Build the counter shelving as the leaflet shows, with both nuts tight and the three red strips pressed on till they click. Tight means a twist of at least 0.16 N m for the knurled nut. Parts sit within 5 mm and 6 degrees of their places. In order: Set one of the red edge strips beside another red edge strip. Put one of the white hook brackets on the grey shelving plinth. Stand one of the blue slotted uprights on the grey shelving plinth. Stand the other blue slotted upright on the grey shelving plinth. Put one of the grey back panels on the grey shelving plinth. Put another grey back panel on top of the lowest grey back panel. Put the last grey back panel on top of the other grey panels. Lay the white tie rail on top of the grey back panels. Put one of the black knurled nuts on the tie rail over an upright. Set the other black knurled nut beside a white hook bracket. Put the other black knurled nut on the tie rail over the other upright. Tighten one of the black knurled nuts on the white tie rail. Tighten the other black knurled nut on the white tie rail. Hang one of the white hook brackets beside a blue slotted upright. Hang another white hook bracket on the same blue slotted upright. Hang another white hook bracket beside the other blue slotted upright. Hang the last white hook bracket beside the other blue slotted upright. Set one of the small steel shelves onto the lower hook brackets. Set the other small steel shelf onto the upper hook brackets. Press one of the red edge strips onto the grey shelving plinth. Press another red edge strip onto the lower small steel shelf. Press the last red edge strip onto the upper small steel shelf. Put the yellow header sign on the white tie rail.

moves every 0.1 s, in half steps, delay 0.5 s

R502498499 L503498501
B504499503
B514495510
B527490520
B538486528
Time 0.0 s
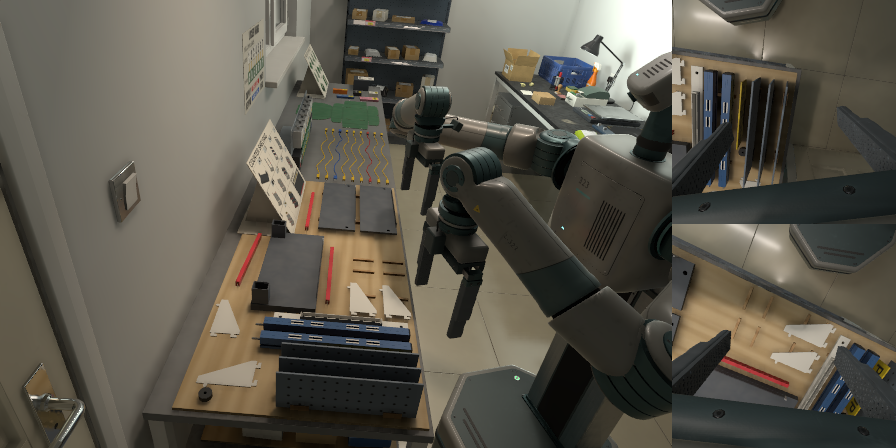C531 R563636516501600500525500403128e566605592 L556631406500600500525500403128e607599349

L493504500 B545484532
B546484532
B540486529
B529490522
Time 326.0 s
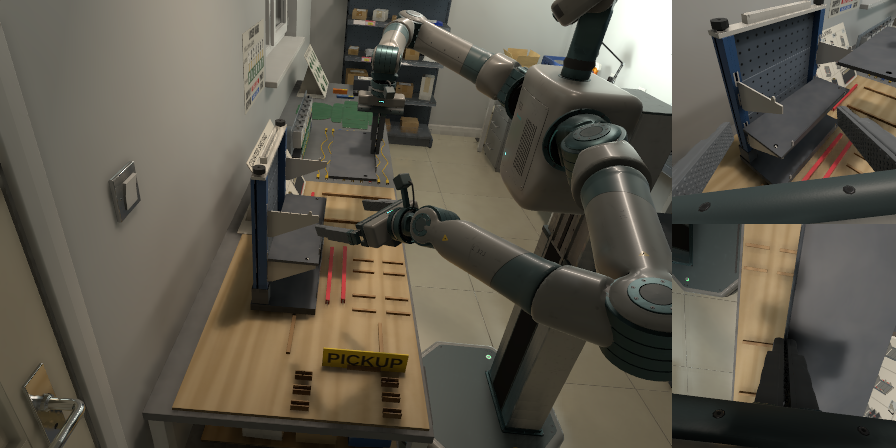C531 R537623565500600501400500505003e563546645 L513622467443539572574487566128e601583351

R415510390e446516380
R396514418e456524396
R402514450e469526425
R431510479e483520461
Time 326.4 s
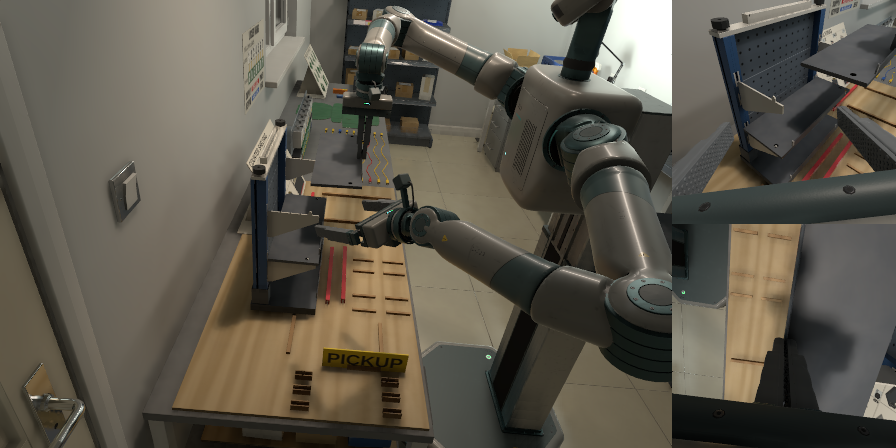C531 R527620547501600501400501504003e549543625 L513622467443539572574487566128e601583351

Re492512484
hold
hold
hold
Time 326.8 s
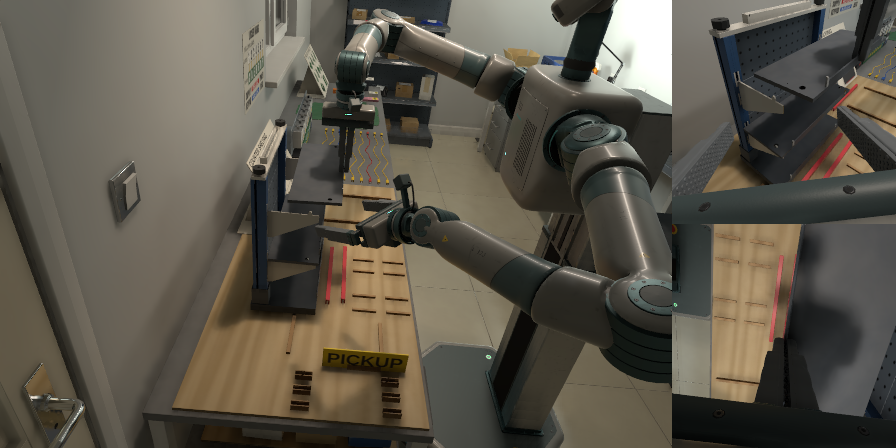C531 R514622527501600501400501504003e540545605 L513622467443539572574487566128e602583351

hold
hold
hold
R501496506
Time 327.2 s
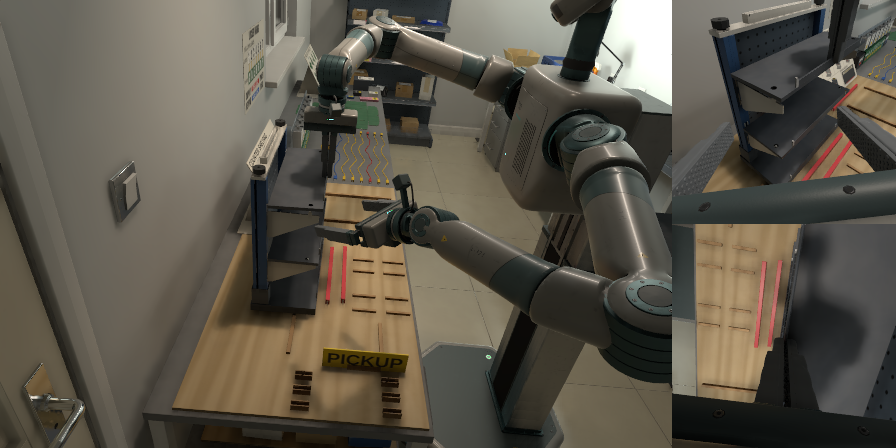C531 R503624522500600500400500504003e537547600 L513622467443539572574487566128e601583351

hold
hold
hold
hold
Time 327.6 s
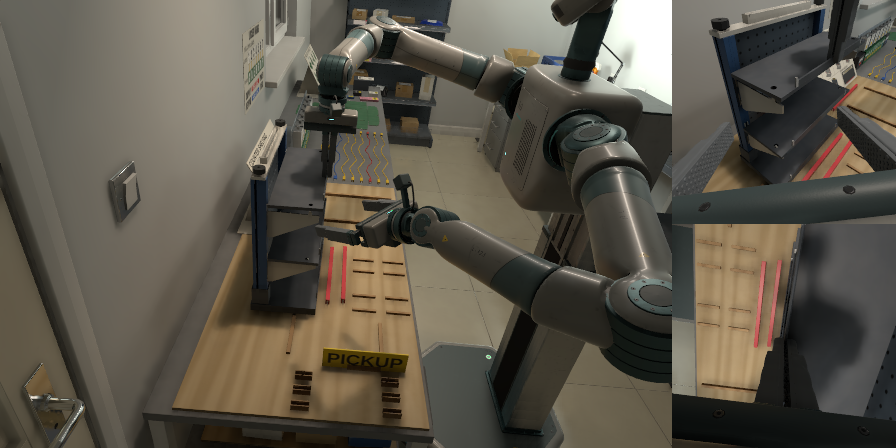C531 R503624522500600501400500504003e537548600 L513622467443539572574487566128e602583351

R502506499499500505500
R501516497498500508500
R501520497
R500518500
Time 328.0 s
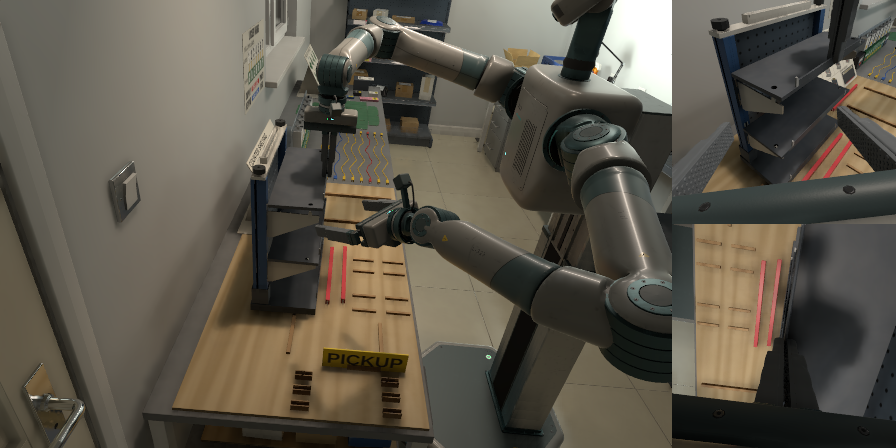C531 R503624523500600500400500504003e537548600 L513622467443539572574487566128e602583351

R501510502
hold
hold
hold
hold
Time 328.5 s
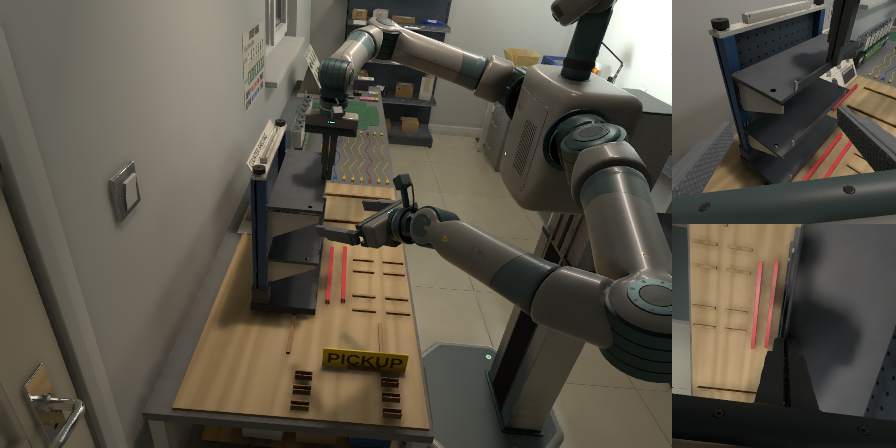C531 R503626522497600500400497504003e537549600 L513622467443539572574487566128e602583351

hold
hold
R504494502
hold
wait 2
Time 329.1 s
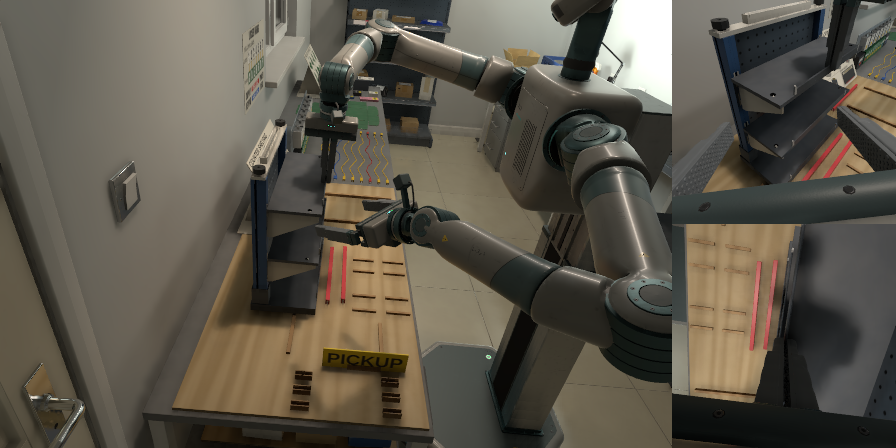C531 R503628522497600500400497505003e537550601 L513622467443539572574487566128e602583351

hold
R501500502
R501502502
R501506502
R501506502
hold
R501502502500500500521
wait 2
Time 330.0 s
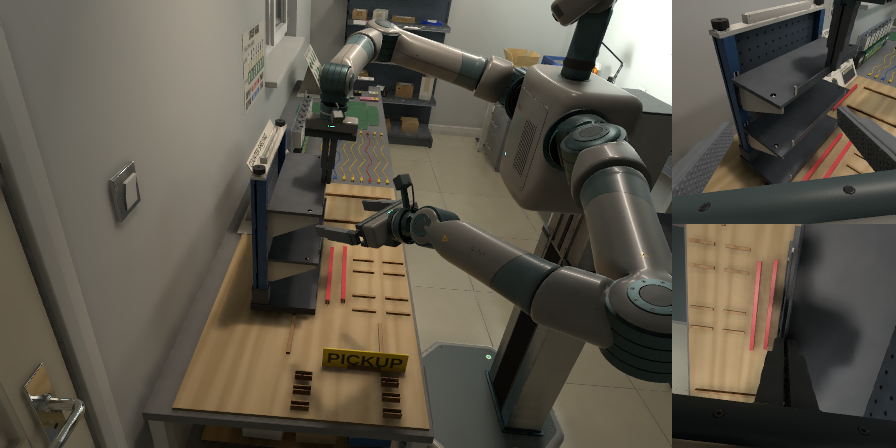C531 R503629522497600500400497505003e537550601 L513622467443539572574487566128e602583351

hold
R502492503
R504466502
R504438502
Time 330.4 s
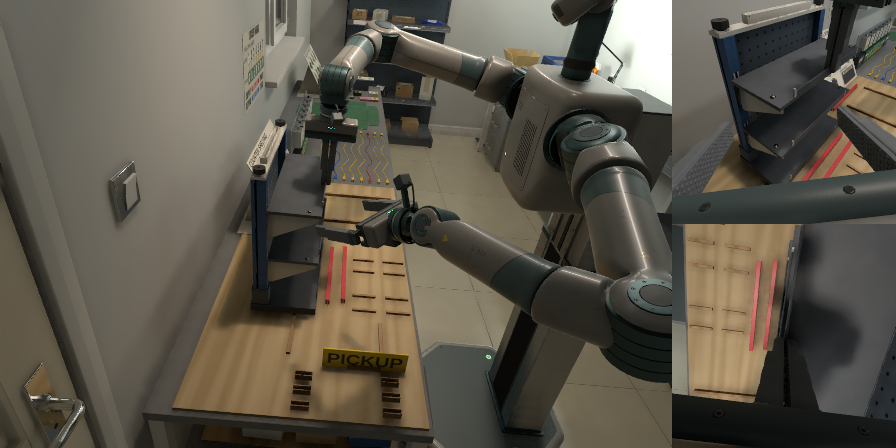C531 R502629522497600500400497504017e537551600 L513622467443539572574487566128e602583351

R504438502e508464498
hold
hold
R501496502
hold
